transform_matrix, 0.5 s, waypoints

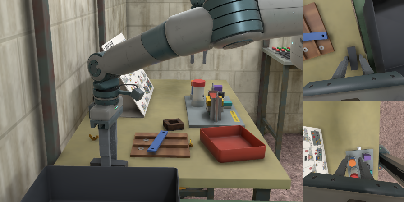R 425 -339 167, 0 0 -100, -97 23 0, 39. L 710 315 18, 0 0 -100, 16 99 0, 45. Base. Camera 562 1195 454, 4 -96 -29, -100 -4 0
right matrix: -0.233 -0.972 -0.002 0.425 -0.972 0.233 0.004 -0.339 -0.003 0.003 -1.000 0.167; gripper: 0.039
left matrix: -0.988 0.155 0.002 0.710 0.155 0.988 -0.004 0.315 -0.003 -0.003 -1.000 0.018; gripper: 0.045
base: 0.000 0.000 0.000

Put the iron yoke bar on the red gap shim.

left matrix: -0.988 0.155 0.004 0.710 0.155 0.988 -0.004 0.315 -0.004 -0.003 -1.000 0.016; gripper: 0.022
